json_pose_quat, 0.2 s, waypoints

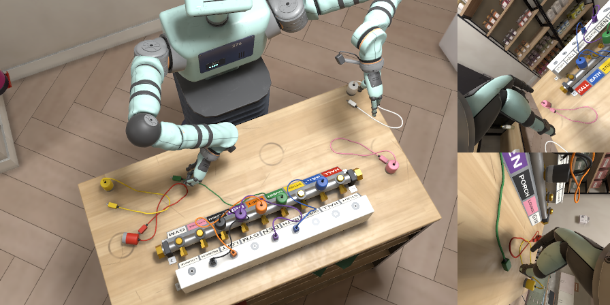R 375 -252 69, -35 -59 -73, 86 -51 1, 20, tips 13 17 105, 13 62 105, 5 37 62. L 443 310 278, 0 0 -100, -100 0 0, 52, tips 12 5 105, 13 -83 105, 6 -37 62. Base. Camera 970 -275 1572, -38 11 -92, 37 93 -4
{"right": {"position": [0.375, -0.252, 0.069], "rotation": [0.184, 0.809, 0.458, -0.319], "gripper": 0.020, "thumb": [0.013, 0.017, 0.105], "index": [0.013, 0.062, 0.105], "middle": [0.005, 0.037, 0.062]}, "left": {"position": [0.443, 0.310, 0.278], "rotation": [0.002, 0.707, -0.707, 0.000], "gripper": 0.052, "thumb": [0.012, 0.005, 0.105], "index": [0.013, -0.083, 0.105], "middle": [0.006, -0.037, 0.062]}, "base": [0.000, 0.000, 0.000]}

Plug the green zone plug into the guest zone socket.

{"right": {"position": [0.360, -0.264, 0.040], "rotation": [0.187, 0.808, 0.448, -0.333], "thumb": [0.012, 0.016, 0.105]}, "left": {"rotation": [0.003, 0.706, -0.708, 0.001], "thumb": [0.012, 0.006, 0.104], "index": [0.013, -0.084, 0.105]}, "base": [0.001, 0.001, 0.000]}
